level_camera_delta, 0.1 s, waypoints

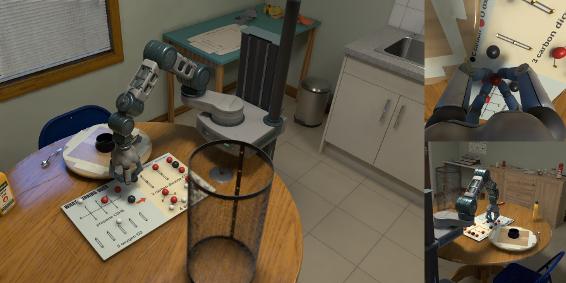R -288 1062 1138, -1 100 0, 31 0 -95, 20, tips 0 -19 156, 20 0 157, 0 20 157, -20 0 156. Base. Camera 1135, 3 60 80, 100 -5 0

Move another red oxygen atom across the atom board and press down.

R590503537500500499486t500516491i472500483m500473484r527500484 B500500500
